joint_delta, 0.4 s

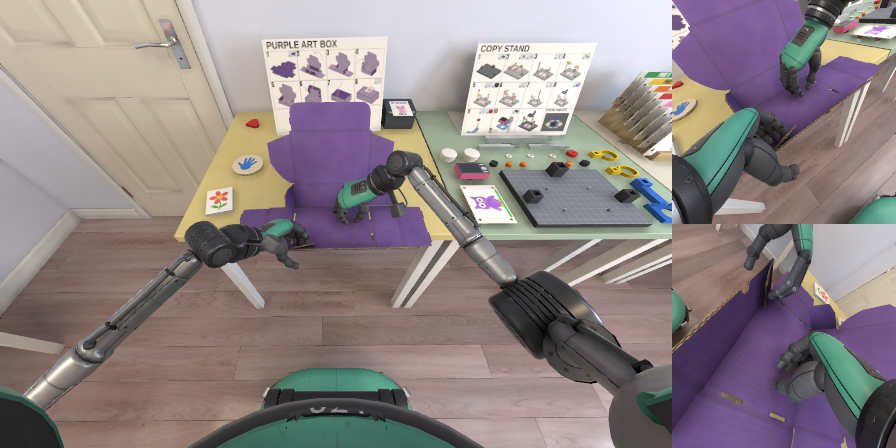R joints 44 17 -36 79 62 -77 -61, 534 -42 779, 11 -2 -99, 3 100 -1, 14, tips 15 32 124, 21 60 126, 4 61 126, -12 62 122, -27 64 110. L joints 8 41 -26 125 37 -58 34, 416 88 797, -7 -37 -92, -97 26 -3, 51, tips 15 -15 125, 21 -81 126, 4 -79 125, -12 -80 122, -27 -81 110. Torso joints 235. Base. Head 0 45. Camera 134 -1 1279, 61 0 -79, 0 -100 0

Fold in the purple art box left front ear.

R497496492485491509495511t501500500i501523502m500500499r500500500l500500500 L561581583515725428401499t500500500i500502499m500500500r500500500 B500500500
